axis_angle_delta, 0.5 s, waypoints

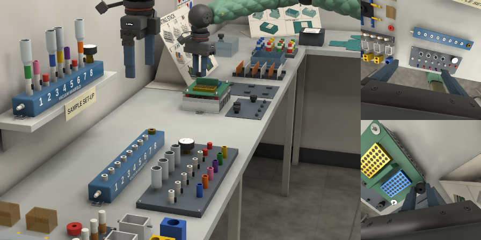R 785 -265 93, 0 0 -100, 92 -39 0, 24. L 692 556 329, 0 0 -100, 0 -100 0, 110. Base. Camera 195 1803 678, 29 -90 -34, -95 -31 0

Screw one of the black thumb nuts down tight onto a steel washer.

right position: 0.2 0.1 -0.1; rotation: 0.00 0.00 1.00 58.1; gripper: 3.9
left position: 0.1 0.0 0.0; rotation: 0.81 -0.58 0.08 0.1
base: 0.0 0.0 0.0
